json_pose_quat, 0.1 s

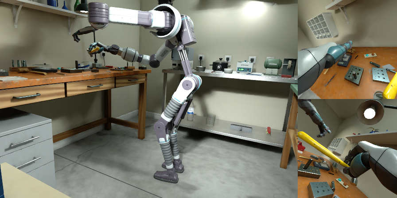R 857 49 1084, 39 72 -57, 34 46 82, 10, tips 23 43 153, 33 74 154, 9 73 154. L 727 292 1149, 35 -14 -93, -80 -56 -22, 0, tips 83 -118 98, 33 -100 130, 7 -105 137. Base. Camera -544 1629 1069, 43 -88 -21, -90 -44 4
{"right": {"position": [0.857, 0.049, 1.084], "rotation": [0.097, 0.254, 0.850, 0.452], "gripper": 0.010, "thumb": [0.023, 0.043, 0.153], "index": [0.033, 0.074, 0.154], "middle": [0.009, 0.073, 0.154]}, "left": {"position": [0.727, 0.292, 1.149], "rotation": [0.024, -0.863, 0.468, -0.190], "gripper": 0.000, "thumb": [0.083, -0.118, 0.098], "index": [0.033, -0.100, 0.130], "middle": [0.007, -0.105, 0.137]}, "base": [0.000, 0.000, 0.000]}

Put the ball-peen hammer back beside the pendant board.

{"right": {"position": [0.854, 0.032, 1.072], "rotation": [0.082, 0.228, 0.890, 0.387], "gripper": 0.000, "thumb": [0.024, 0.076, 0.139], "index": [0.031, 0.059, 0.148], "middle": [0.008, 0.060, 0.148]}, "left": {"position": [0.722, 0.335, 1.138], "rotation": [0.011, -0.820, 0.527, -0.223], "thumb": [0.083, -0.118, 0.099], "middle": [0.007, -0.106, 0.137]}}
